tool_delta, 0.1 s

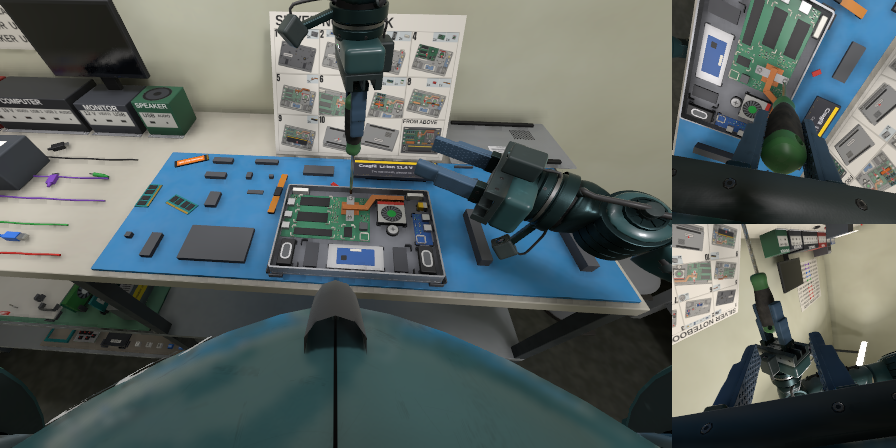R 131 229 296, -83 0 56, -56 0 -83, 50. L 30 238 399, 2 100 -1, -12 1 99, 33. Base. Head 0 52. Camera 440, 0 78 62, 100 0 0

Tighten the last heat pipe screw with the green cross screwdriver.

R500500500 L500500504500500500479 B500500500
